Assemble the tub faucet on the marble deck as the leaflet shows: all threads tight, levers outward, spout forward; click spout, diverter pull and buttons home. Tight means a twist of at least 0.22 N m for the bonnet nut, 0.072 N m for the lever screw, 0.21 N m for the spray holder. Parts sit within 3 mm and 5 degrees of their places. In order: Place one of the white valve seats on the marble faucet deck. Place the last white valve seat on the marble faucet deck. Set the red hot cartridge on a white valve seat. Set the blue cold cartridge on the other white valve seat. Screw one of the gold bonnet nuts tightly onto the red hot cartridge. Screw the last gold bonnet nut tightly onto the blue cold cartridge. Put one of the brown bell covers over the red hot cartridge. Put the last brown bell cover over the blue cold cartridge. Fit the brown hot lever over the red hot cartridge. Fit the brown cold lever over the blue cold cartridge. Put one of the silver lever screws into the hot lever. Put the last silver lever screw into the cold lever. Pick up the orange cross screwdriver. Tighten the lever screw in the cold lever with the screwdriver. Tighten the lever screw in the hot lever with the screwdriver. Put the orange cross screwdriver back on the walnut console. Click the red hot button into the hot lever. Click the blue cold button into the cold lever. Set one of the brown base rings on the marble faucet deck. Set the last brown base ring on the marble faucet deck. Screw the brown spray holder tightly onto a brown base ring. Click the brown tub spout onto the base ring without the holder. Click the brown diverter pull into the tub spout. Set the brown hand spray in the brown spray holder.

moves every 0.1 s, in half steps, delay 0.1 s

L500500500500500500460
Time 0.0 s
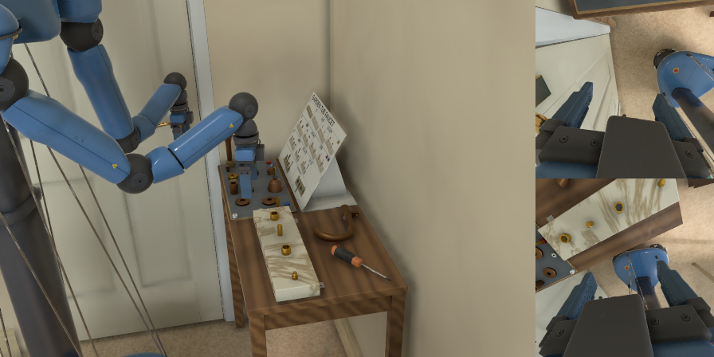C528 R477692595500600500489500401094e410658559 L412717729500600500489500401094e379677659

R503502478500502498500 L509502481500494500460
R508506443501506496500 L523506451500486500460
R513512411503510496500 L536510420500480500460
R519514388503514494500 L545512400500474500460
R514514377503514492500 L551514390500472500465
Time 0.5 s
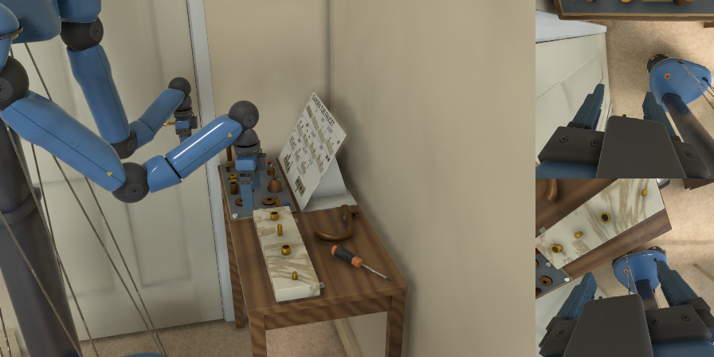C528 R479694581503600501483501401094e408661554 L418719717500600500501500400054e377678652

R506512376501514492500 L551516390500470500500
R498510378499514492500 L550516392500470498500
R491510381499514492500 L550516392498470498500
R483508382499514492500 L550516392498470500500
R475506381499516492500 L550516392498470500500
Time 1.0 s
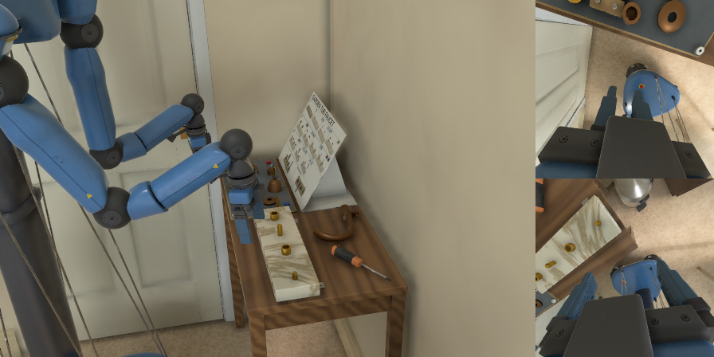C528 R479697547511599502470505405094e400669538 L431723686500600501529501404026e370680639

R467506380497516492500 L552516392498470498500
R461504381497516492500 L553516391498470498500
R452502386495516491500 L553516391498470500500
R445500391495516493500 L552516392498470500500
R436498398495516493500 L552514392498472498500
